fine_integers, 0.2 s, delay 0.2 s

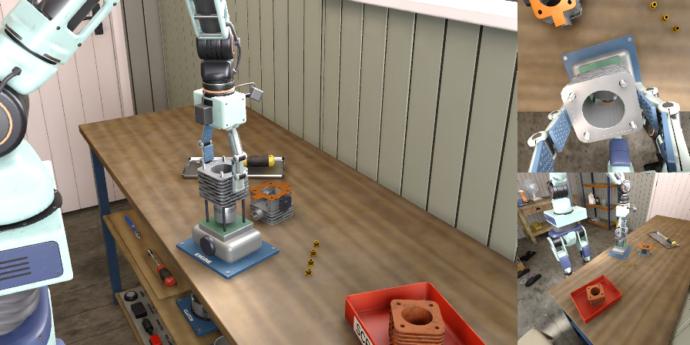R 429 225 181, 0 1 -100, 35 -94 -1, 83. Base. Camera 97 -823 680, 33 85 -41, 93 -38 -3
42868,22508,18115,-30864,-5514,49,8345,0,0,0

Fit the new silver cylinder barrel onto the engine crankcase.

42815,22474,14790,-30869,-5538,82,6574,-3,0,0
